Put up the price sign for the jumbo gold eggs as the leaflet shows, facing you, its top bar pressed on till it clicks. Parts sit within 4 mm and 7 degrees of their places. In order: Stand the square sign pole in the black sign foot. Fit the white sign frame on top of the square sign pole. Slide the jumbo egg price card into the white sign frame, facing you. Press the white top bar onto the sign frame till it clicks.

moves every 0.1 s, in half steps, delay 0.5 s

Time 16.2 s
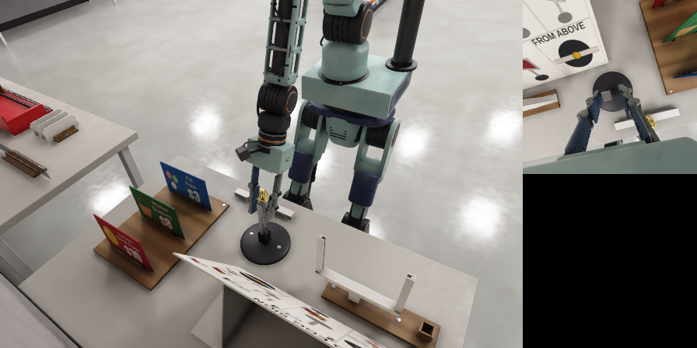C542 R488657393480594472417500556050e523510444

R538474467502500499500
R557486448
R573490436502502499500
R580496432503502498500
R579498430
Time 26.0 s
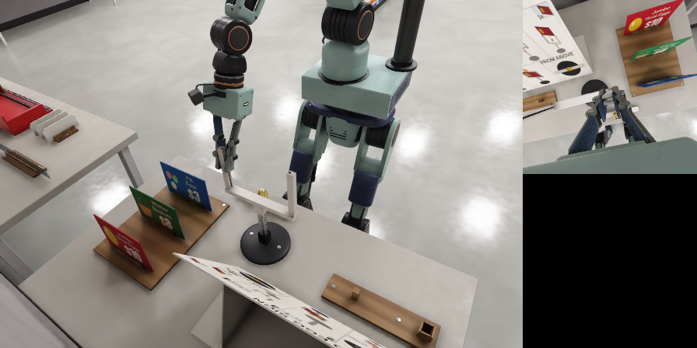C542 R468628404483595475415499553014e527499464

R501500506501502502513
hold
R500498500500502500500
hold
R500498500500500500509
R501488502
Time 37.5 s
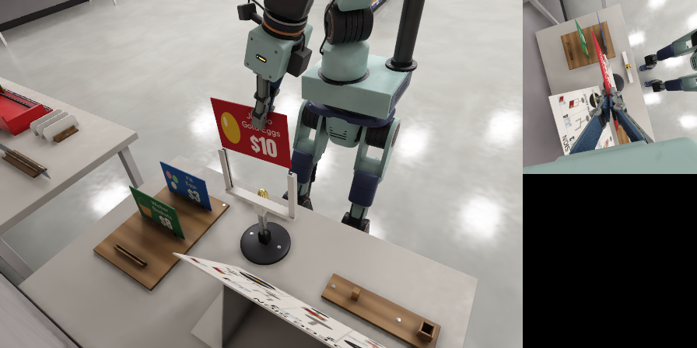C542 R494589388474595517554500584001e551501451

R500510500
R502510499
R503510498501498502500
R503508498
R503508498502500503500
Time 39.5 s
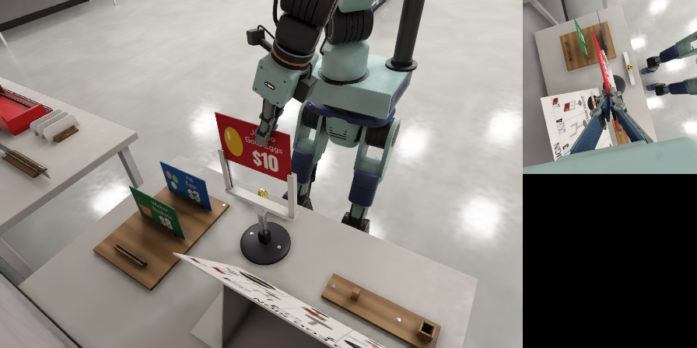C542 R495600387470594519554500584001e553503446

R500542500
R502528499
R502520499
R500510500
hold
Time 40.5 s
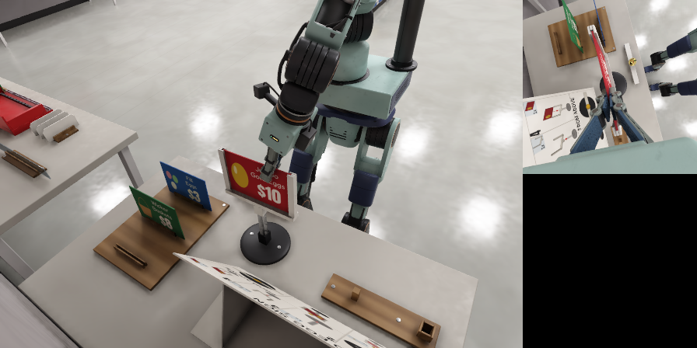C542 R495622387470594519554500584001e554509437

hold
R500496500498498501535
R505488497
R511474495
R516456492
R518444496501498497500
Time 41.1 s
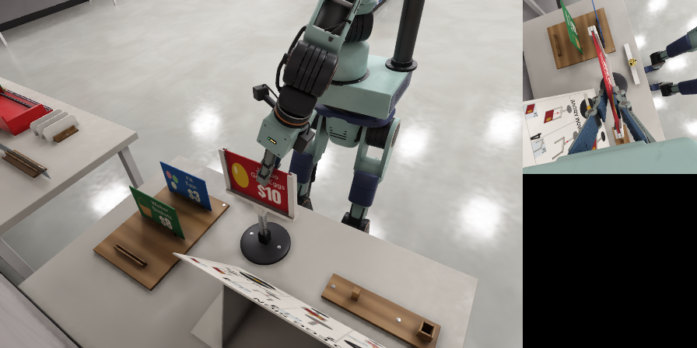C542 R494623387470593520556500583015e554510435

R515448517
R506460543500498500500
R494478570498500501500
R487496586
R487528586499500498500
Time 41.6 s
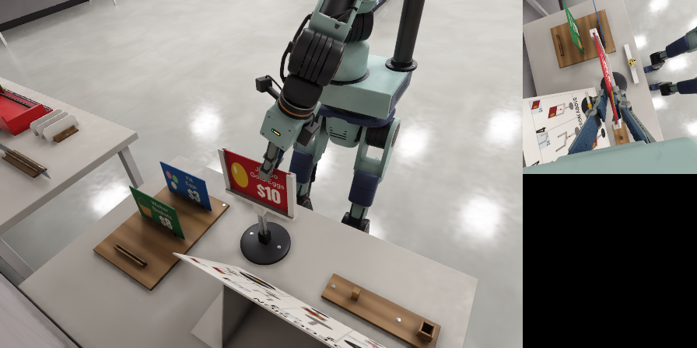C542 R497616385470593519555501584023e555507440

R490560575497500499500
R490584560
R492594545
R494602536500500500500
R496606531497500499500
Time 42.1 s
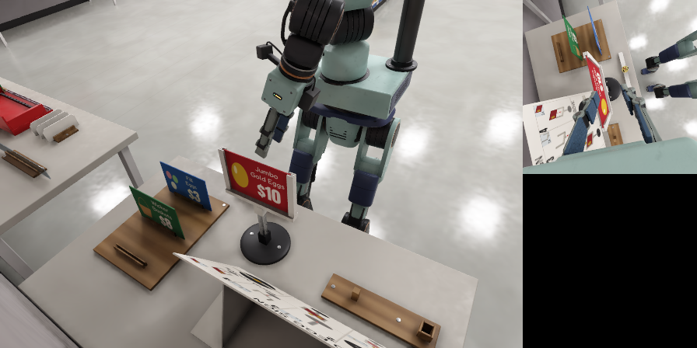C542 R496609402470594517554502584050e553498457

R496604528
R496604528497500499500
R497594525
R495582522
R496566517497500499500
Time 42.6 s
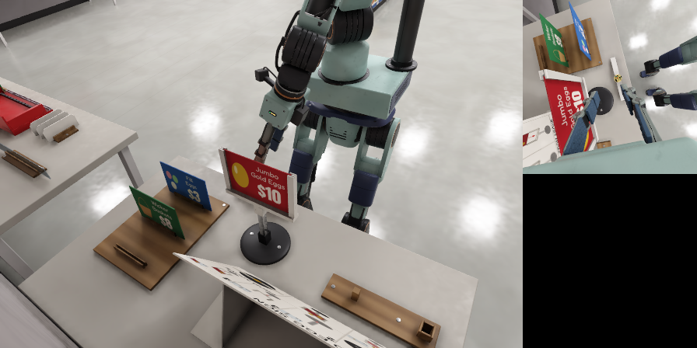C542 R494634416470594516554503584050e552503446

R496552512
R495538510
R494530506
R497516502
hold
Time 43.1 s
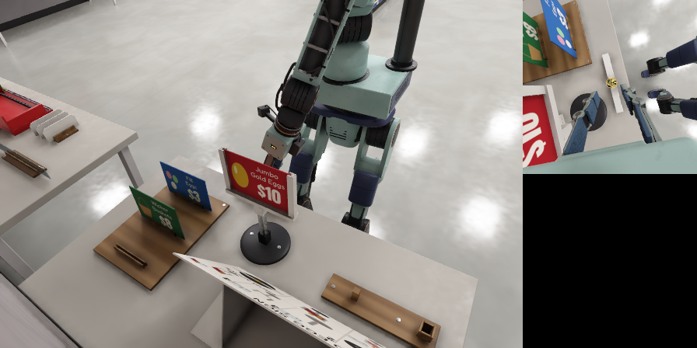C542 R492660423470594515554504584050e547516428

hold
hold
hold
hold
hold
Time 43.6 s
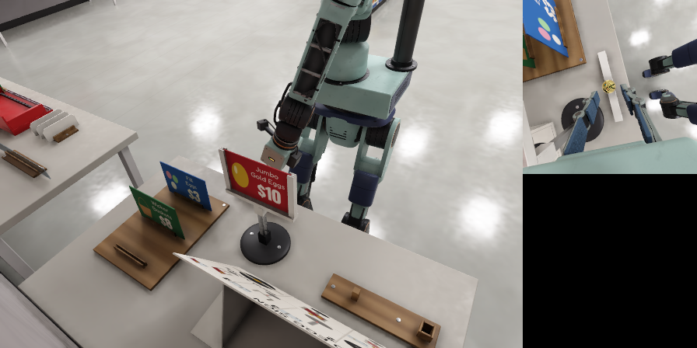C542 R491668424470594514554504584050e544521423

R496508500
R492518503498498501500
R489530505
R489538505500498500500
R487542506500498500500
R487538506500498500500
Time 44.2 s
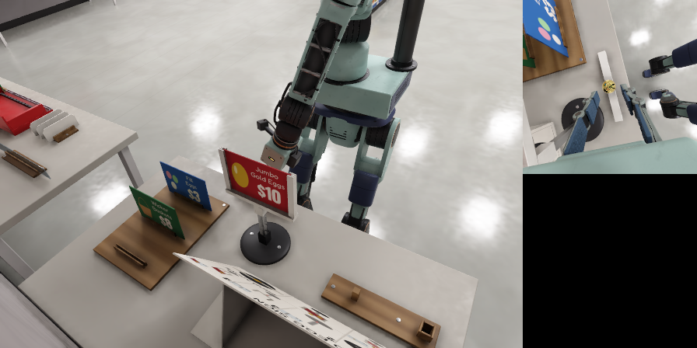C542 R491668424470594514554504584050e544522423

R491528505
R495520503
R496510500
hold
hold
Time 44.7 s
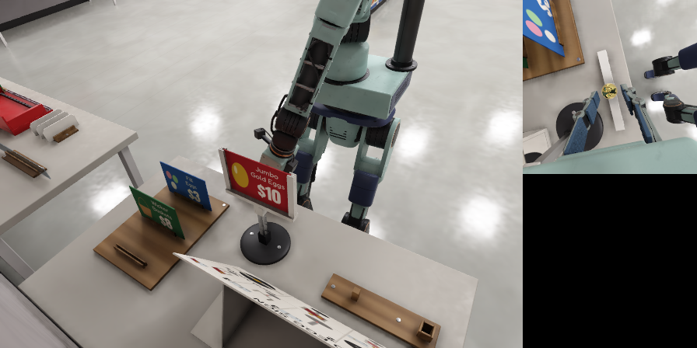C542 R488678426470594513552505585050e539530417

R503500501500500500460
R503500501500500500460
R500500500500500500460
R498500501500500500461
R500500500
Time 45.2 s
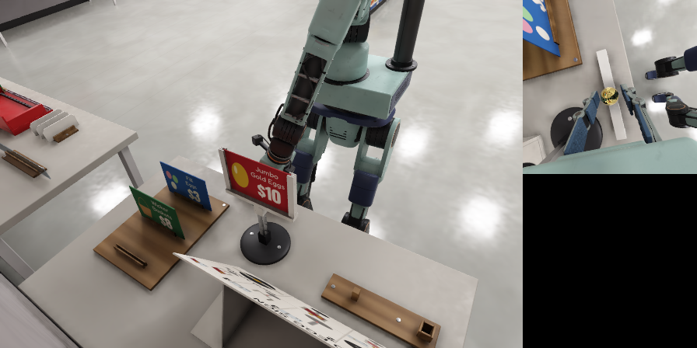C542 R486681426470594513552505585050e537533415

hold
hold
hold
R500488500
R500472500
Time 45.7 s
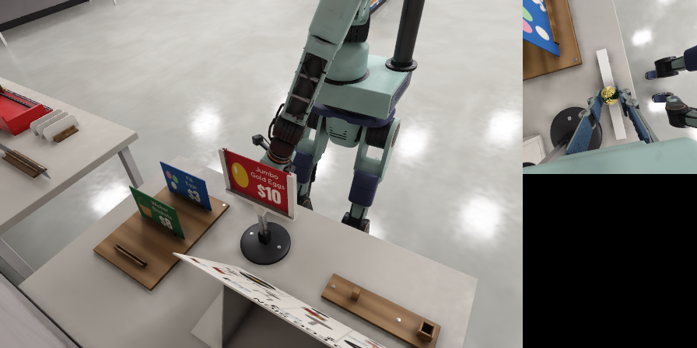C542 R487681426470594513552505585033e537533415

R500454500
R498436497
R500420496
R500410496
R499404494
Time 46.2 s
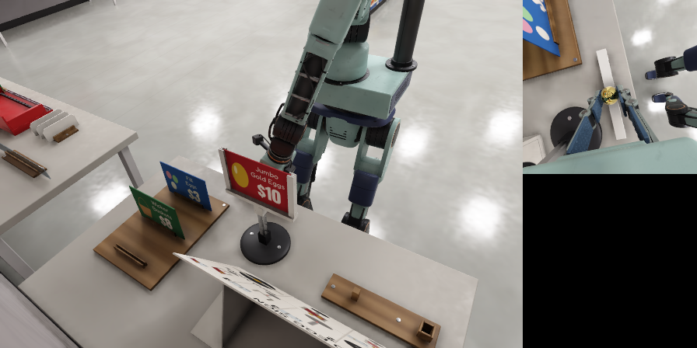C542 R487680426470594513552505585032e538530417

R500400493e526434580
R500396493501502502500e525440586
R499394491
R499396487
R497400480
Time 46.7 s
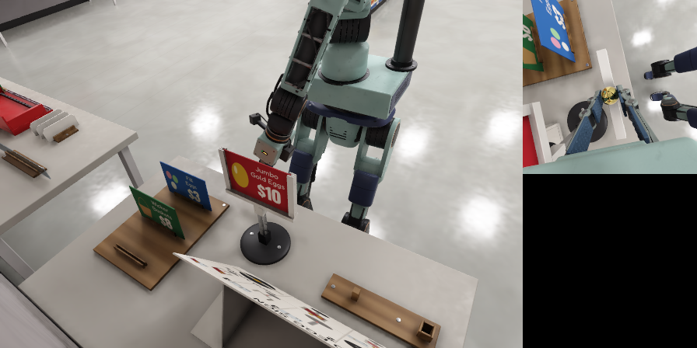C542 R487659425470595513552505585032e544512433

R496404467502502499500
R495406454
R494416438501502502500
R493428424
R493440413
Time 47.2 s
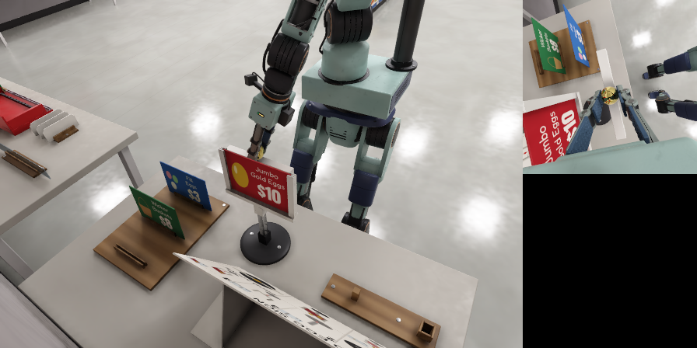C542 R487630422470594513553506585032e549498457

R494450410
R493462417
R495470428498502501500
R495484447
R497496464
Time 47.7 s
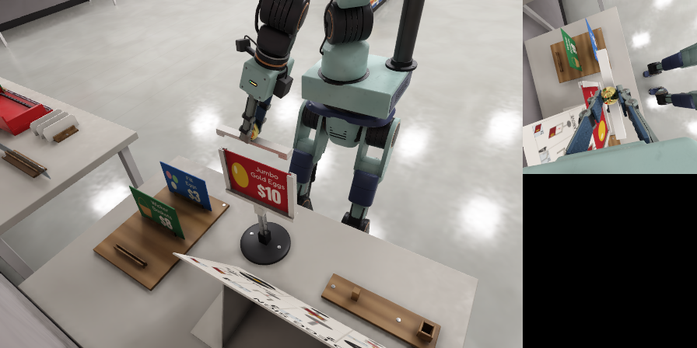C542 R486607407470594514554505584032e550498458

R498508482
R499514494
R500512500
hold
hold
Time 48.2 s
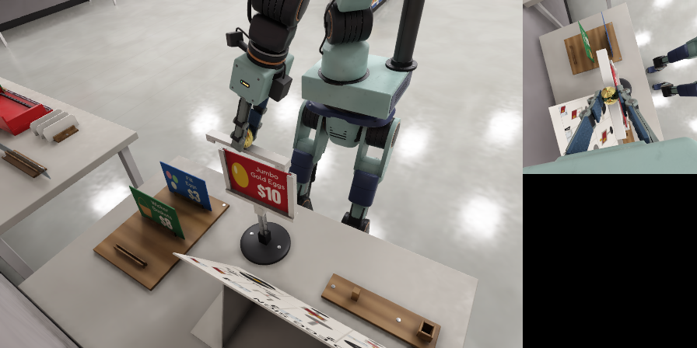C542 R484599388470594514555505583032e550503446

hold
hold
hold
hold
hold
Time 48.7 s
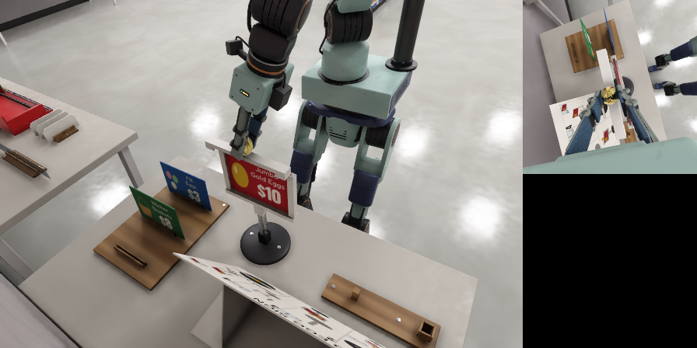C542 R484602386470594514555505584032e550503445

R501502502
R503504505
R506504506500498500500
R506504506
R504504507499498503500
R504504507
R507504507
R505506509
R505506509498498501500
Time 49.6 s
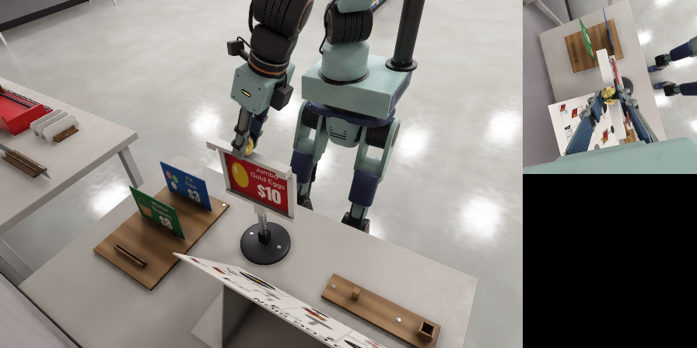C542 R485602387470594514554505584032e550503446

R504504507
R506504506
R506508506
R504508507
R503508505498500501500
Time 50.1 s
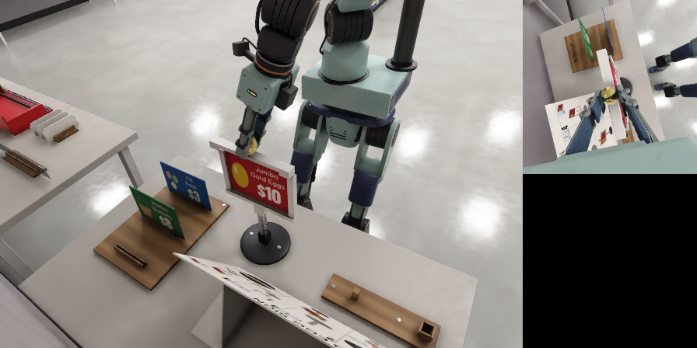C542 R486604389468594513553507584032e551502449

R501510502
R501510502
R500510500
R500510500
R500512500
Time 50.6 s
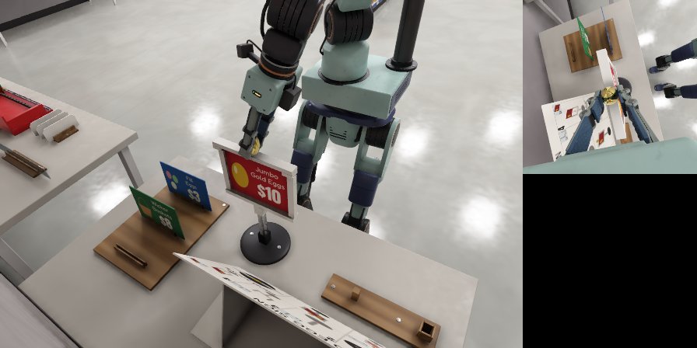C542 R488606391467594512553508585032e552501450

R500500500
hold
hold
hold
hold
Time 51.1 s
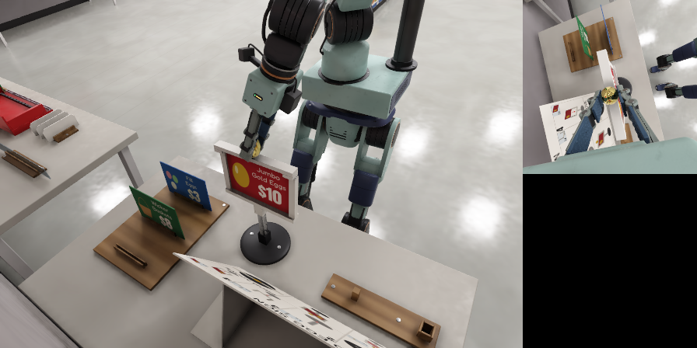C542 R488607391467594511552509585032e552501450

hold
hold
R501496502
R501494502
R500490500
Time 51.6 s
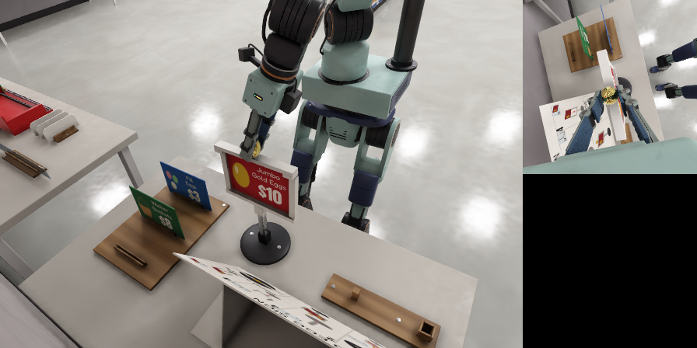C542 R488607391467594511553508585032e552501450

R502490499501498502500
R505492497502498503500
R508496497503498505500
R506504499
R502508499
R500510500
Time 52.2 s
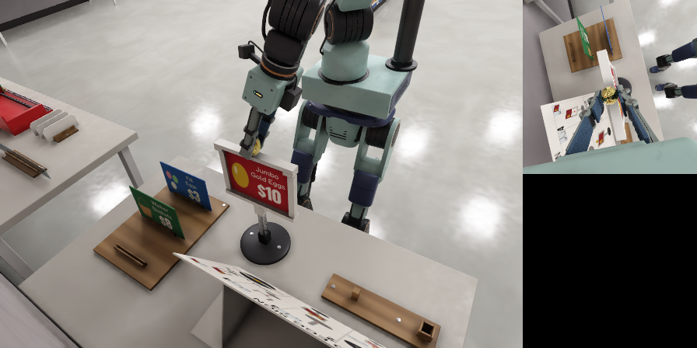C542 R488606391467594511552508585032e552501451

R500512500
R500510500
R500508500
R500508500
R499508498
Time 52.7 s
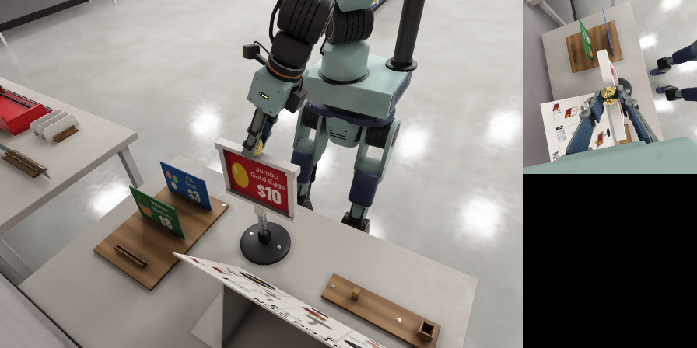C542 R489606391465593512551508586032e553501450

hold
R499500498498500501500
hold
hold
hold
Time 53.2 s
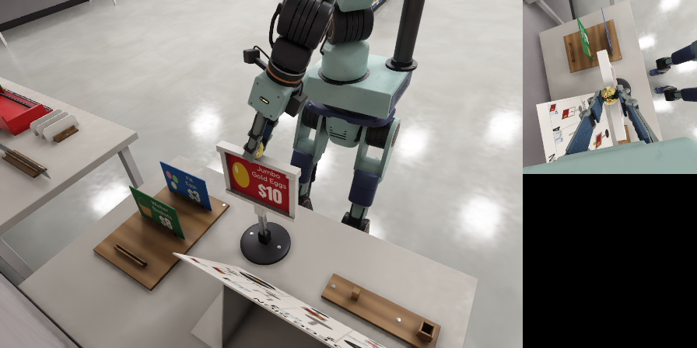C542 R489608391465593513551507586032e553502449

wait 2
R499508498497500502500
R499514498
R499518498
R499524498
R500526500
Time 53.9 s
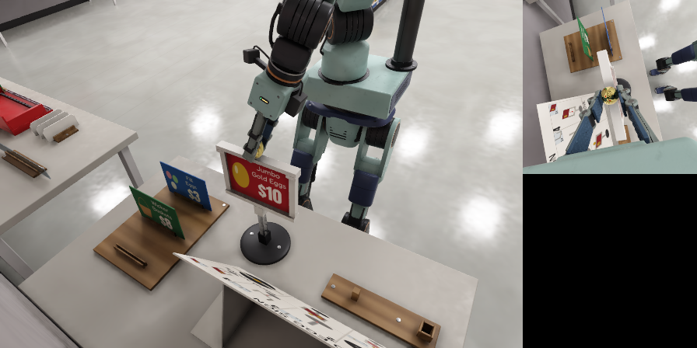C542 R489608391465593513551507586032e553502449

R501530502
R501532502
R502532503
hold
hold
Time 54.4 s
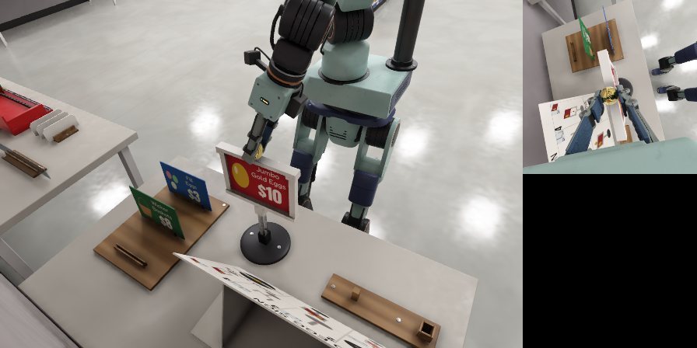C542 R489609391463592511551510586032e553502449

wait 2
R502524503
R502516503
R500508504
R501500506505500497516
hold
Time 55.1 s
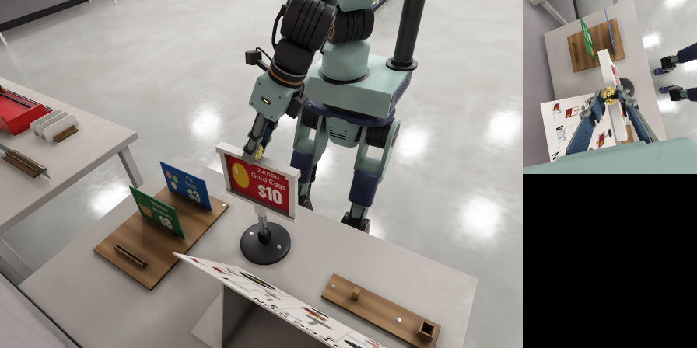C542 R489609390463592510551511585032e554502449

R500498500
hold
R500498500499500498522
R504492500
R508480497
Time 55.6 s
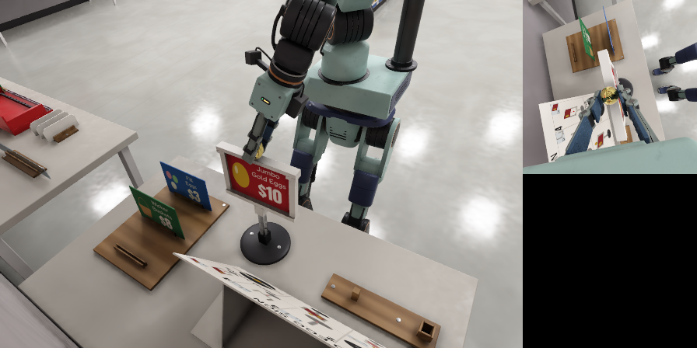C542 R489609391464592512551509586043e554502449

R516462495
R522446494
R525434491
R527432490
R525434491
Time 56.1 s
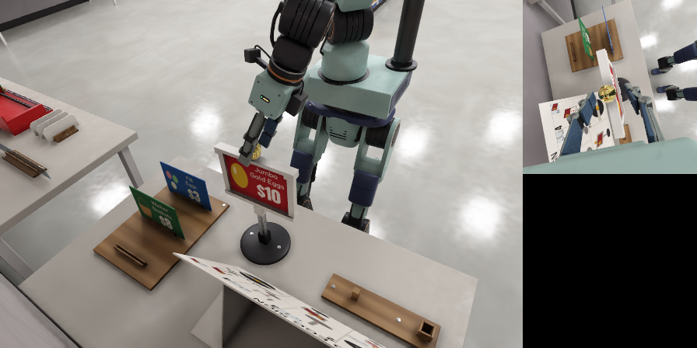C542 R490606391464593511551509586070e553501451

R524440492
R517456494
R510476496
R503490498
hold
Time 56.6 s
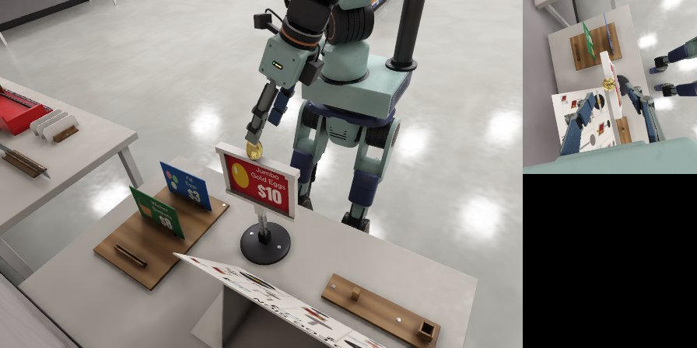C542 R496591389464593511551509586070e554498457

R500500500
hold
hold
hold
hold
